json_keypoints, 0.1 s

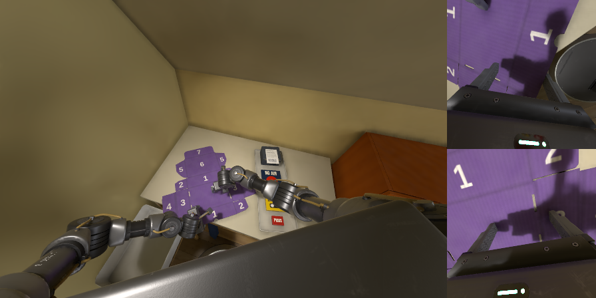R 492 -104 16, 21 1 -98, 5 -100 0, 110. L 364 50 21, 38 -17 -91, -92 -12 -36, 90. Base. Camera 120 -18 875, 61 -15 -78, -24 -97 0
{"right": {"points": [466.9, -105.1, 133.7, 488.8, -39.1, 16.4, 495.4, -168.5, 16.4]}, "left": {"points": [318.4, 70.6, 130.0, 312.9, 43.4, 0.9, 414.9, 56.6, 40.9]}, "base": [0.0, 0.0, 0.000]}

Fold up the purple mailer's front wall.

{"right": {"points": [466.7, -106.1, 124.0, 488.4, -39.8, 6.7, 495.0, -169.3, 6.5]}, "left": {"points": [328.0, 60.1, 155.8, 323.1, 32.6, 26.9, 424.3, 46.3, 66.7]}}
